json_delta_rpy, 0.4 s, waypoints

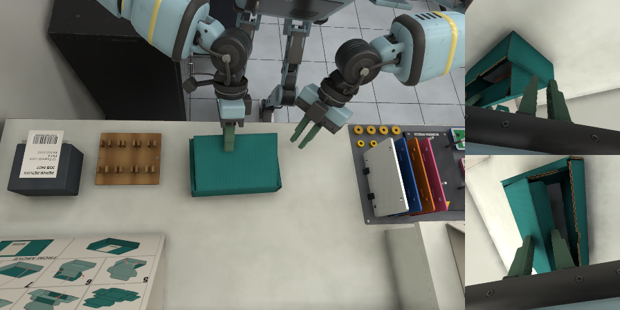R 570 -150 115, 54 9 -84, -82 -14 -55, 26. L 547 18 121, 48 -26 -84, 64 76 13, 14. Base. Camera 815 -180 724, -33 7 -94, -9 99 10

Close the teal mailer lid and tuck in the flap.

{"right": {"position": {"x": -1.8, "y": -2.2, "z": -6.0}, "rotation": {"roll": 0.4, "pitch": -2.2, "yaw": 0.0}}, "left": {"position": {"x": 16.1, "y": -0.6, "z": 4.0}, "rotation": {"roll": 2.0, "pitch": 4.8, "yaw": -5.5}}, "base": {"forward": 0.0, "left": -0.2, "turn_left": 0.0}}
